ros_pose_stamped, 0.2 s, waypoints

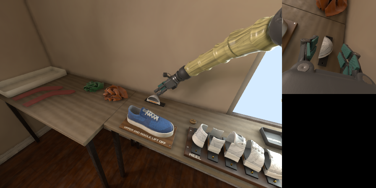R 902 -42 110, 24 63 -73, 93 -36 0, 71. Camera 139 10 564, 83 9 -55, 11 -99 0
pose: {position: {x: 0.9020, y: -0.0418, z: 0.1104}, orientation: {x: -0.767, y: -0.528, z: -0.301, w: 0.206}}
gripper: {position: 0.0715}

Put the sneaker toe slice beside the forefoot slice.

pose: {position: {x: 0.9056, y: -0.0366, z: 0.1081}, orientation: {x: -0.770, y: -0.521, z: -0.306, w: 0.202}}
